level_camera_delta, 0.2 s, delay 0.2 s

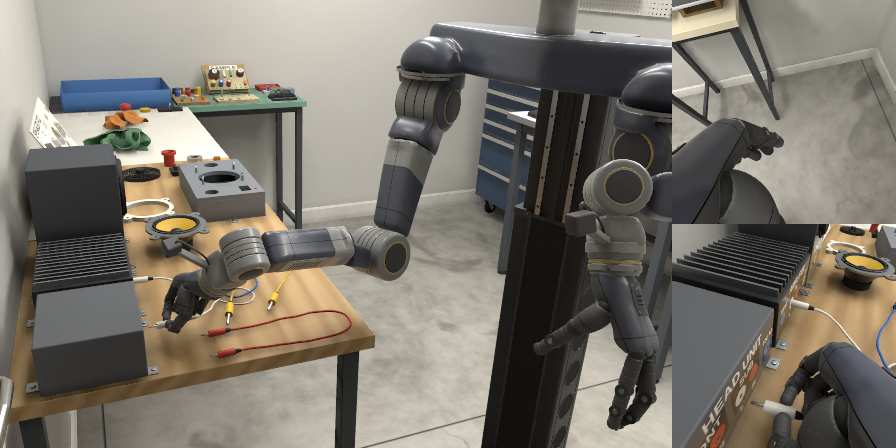R -281 581 928, -46 87 -19, -38 0 93, 1, tips 17 34 106, 19 56 108, 7 45 63, -10 42 56, -22 42 51. L 305 451 617, -44 89 5, -55 -31 77, 96, tips 15 12 123, 21 -106 124, 4 -106 125, -13 -107 122, -28 -104 102. Base. Camera 613, 1 38 93, 100 -3 0

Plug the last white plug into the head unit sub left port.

R499500500500502499499t500504498i501496498m500500500r500500500l501499500 L500500500500500500500 B500500500
